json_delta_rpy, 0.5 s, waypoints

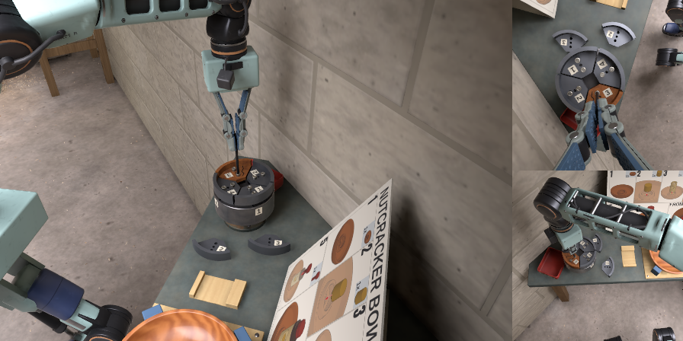R 507 275 188, 3 -5 -100, -92 -38 0, 4. Base. Camera 670 -415 674, -14 77 -62, 99 16 -1

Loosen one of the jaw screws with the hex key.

{"arm": {"position": {"x": 2.3, "y": -4.8, "z": -0.9}, "rotation": {"roll": 3.2, "pitch": 1.3, "yaw": 11.5}, "grip": 0.00}, "base": {"forward": 0.0, "left": 0.2, "turn_left": 0.0}}
